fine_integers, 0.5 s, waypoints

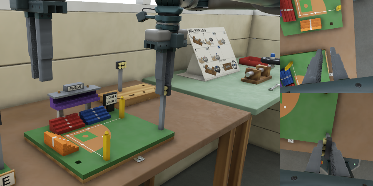R 400 167 148, 0 0 -100, -9 -100 0, 18. L 471 499 233, 0 0 -100, -100 9 0, 20. Base. Camera -19 803 367, 59 -75 -29, -78 -63 4
39970,16711,14765,-31378,1344,-56,1821,47109,49944,23298,-21203,23180,-43,1981,0,0,0

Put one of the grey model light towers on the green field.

39941,16680,14501,-31416,1239,67,4,47107,49940,23304,-21302,23090,-32,1981,-35,13,1
